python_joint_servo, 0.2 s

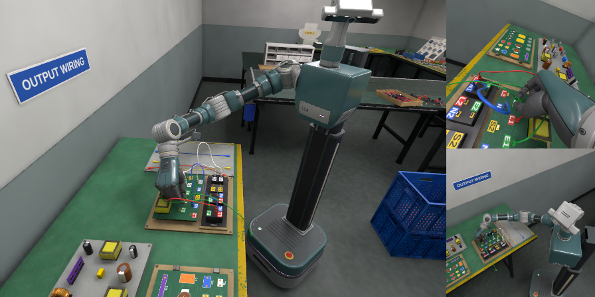R joints 62 24 -51 60 84 -65 -15, 676 -38 872, -20 28 -94, 75 67 4, 0, tips 15 36 124, 16 56 125, 6 45 63, -10 43 56, -22 42 51. Torso joints 653. Base. Camera 942 457 1425, -55 -64 -54, -78 62 5
arm.servo_j([1.085, 0.414, -0.890, 1.042, 1.466, -1.139, -0.270])
arm.gripper.move(0.000)
arm.move_thumb(0.015, 0.036, 0.124)
arm.move_index(0.016, 0.056, 0.125)
arm.move_middle(0.006, 0.045, 0.063)
arm.move_ring(-0.010, 0.043, 0.056)
arm.move_little(-0.022, 0.042, 0.051)
torso.move(0.653)
base.move(0.000, 0.000, 0.000)

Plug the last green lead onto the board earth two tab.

arm.servo_j([1.081, 0.398, -0.894, 1.035, 1.457, -1.126, -0.264])
arm.move_thumb(0.017, 0.050, 0.119)
arm.move_index(0.019, 0.041, 0.120)
arm.move_ring(-0.011, 0.042, 0.056)
arm.move_little(-0.022, 0.042, 0.050)
base.move(0.000, 0.000, 0.001)
